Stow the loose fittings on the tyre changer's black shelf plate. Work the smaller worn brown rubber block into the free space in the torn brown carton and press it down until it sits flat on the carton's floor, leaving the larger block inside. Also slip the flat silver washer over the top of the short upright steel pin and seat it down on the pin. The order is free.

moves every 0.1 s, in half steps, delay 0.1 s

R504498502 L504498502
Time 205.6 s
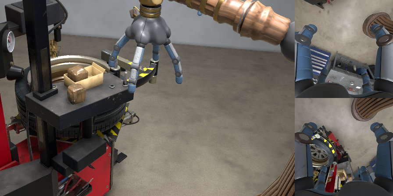C533 R581625645501600500466500406195t500390679i609500679m500609679r391500679e652571721 L512630490500600500534500594196t500610679i610500679m500390679r390500679e602575438

Li503500499r497500499
Li513500495r487500495
R505500503 Li523500489r477500489
Li529500483r471500483
L505496503i522500484r478500484
Li511500491r489500491
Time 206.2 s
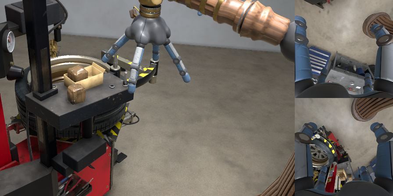C533 R581625645501600500466500406195t500390679i609500679m500609679r391500679e652571721 L512630490500600500534500594196t500610679i638500665m500390679r362500665e602575438

Li505500496r495500496
hold
L504498502i505500495m500501500r494500495
L498504508501502503500t500494500m500506500
L486512520500504504500t500488500m500511500
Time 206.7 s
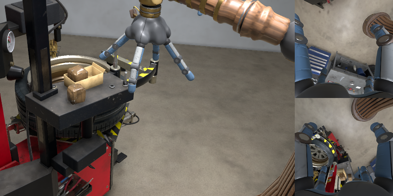C533 R581625645501600500466500406195t500390679i609500679m500609679r391500679e652571721 L512630490500600500534500594196t500609679i642500661m500391679r356500659e602575438

L472524535502508505500t500489500m500511500
L455536552505514509500t500491500m500511500
L444544560506516512500t500494500i506500495m500511500
L440548564505518513500t500495500m500511500
L441550567506518514500t500495500m500511500
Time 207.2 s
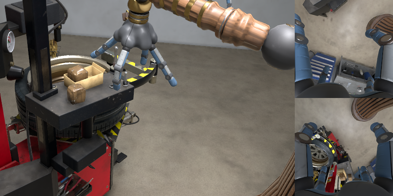C533 R581625645501600500466500406195t500390679i609500679m500609679r391500679e652571721 L500640502493600504544499590164t500593679i642500661m500410679r354500657e594581443

L441548567508518515500t500493500m500511500
L441548567508518515500t500492500m500511500
L439550566508518515500t500492500m500511500
L439550566508518515500t500492500m500512500
L439550566509516513500t500492500m500512500
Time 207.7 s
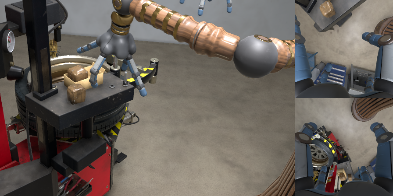C533 R581625645501600500466500406195t500390679i609500679m500609679r391500679e652570721 L482654521483598513559499580136t500582679i646500658m500427679r354500657e582593452

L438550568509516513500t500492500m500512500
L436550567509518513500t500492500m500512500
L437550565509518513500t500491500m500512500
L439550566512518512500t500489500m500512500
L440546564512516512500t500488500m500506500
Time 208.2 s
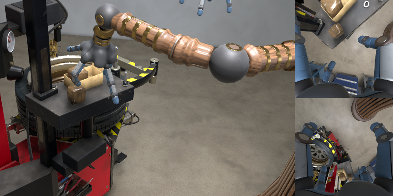C533 R581625645501600500466500406195t500390679i609500679m500609679r391500679e652570721 L463669539477594525572499569103t500568679i646500658m500445679r354500657e571606466

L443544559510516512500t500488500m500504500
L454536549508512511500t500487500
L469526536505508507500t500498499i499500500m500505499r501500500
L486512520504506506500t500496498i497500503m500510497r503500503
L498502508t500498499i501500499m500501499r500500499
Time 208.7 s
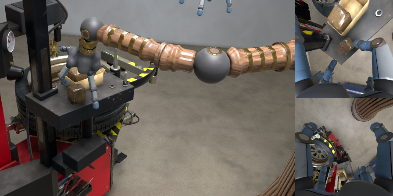C533 R581625645501600500466500406195t500390679i609500679m500609679r391500679e652570721 L450679553475590535580499559081t500553679i645500659m500453679r355500658e563617482

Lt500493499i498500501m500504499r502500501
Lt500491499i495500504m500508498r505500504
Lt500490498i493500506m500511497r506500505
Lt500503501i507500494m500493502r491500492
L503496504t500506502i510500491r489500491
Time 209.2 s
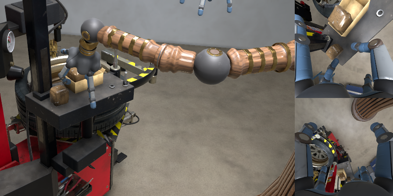C533 R581625645501600500466500406195t500390679i609500679m500609679r391500679e652570721 L449680553474590536581500559059t500542677i637500666m500464675r364500666e563618482

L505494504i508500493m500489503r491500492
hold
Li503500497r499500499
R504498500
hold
